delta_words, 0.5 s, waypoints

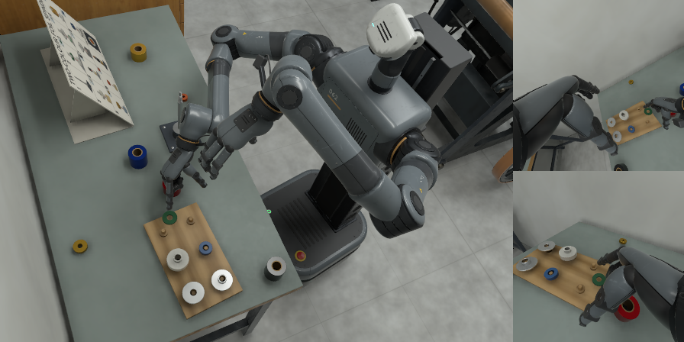R -40 1181 592, 33 86 -39, -83 6 -56, 70, tips 17 -12 122, 29 105 124, 6 44 75, -13 40 67. L 57 822 521, 0 100 0, 83 0 56, 96, tips 17 13 122, 29 -106 123, 6 -107 125, -18 -107 121. Base. Camera 2058, 12 86 50, 99 -14 0

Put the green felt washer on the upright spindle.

R left 15 down 10 near 15 tipaway 14 cw 6 tipleft 10 close 28t500519498i498483500m500500500r500500500 L right 0 B500500500
